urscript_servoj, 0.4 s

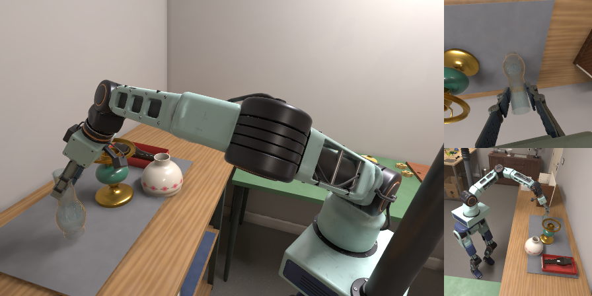R joints 98 -62 102 87 85 58 -49, 571 443 198, 41 35 -84, -65 76 0, 39. Torso joints 415. Base. Camera -43 572 604, 59 -67 -45, -72 -69 10
servoj([1.7121, -1.0844, 1.7759, 1.5153, 1.4912, 1.0070, -0.8538])
rq_move(183)
set_torso([0.415])
set_base([0.000, 0.000, 0.0000])

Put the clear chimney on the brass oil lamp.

servoj([1.7208, -0.9854, 1.6769, 1.3860, 1.3413, 1.1420, -0.7199])
rq_move(255)
set_base([0.000, 0.000, 0.0005])
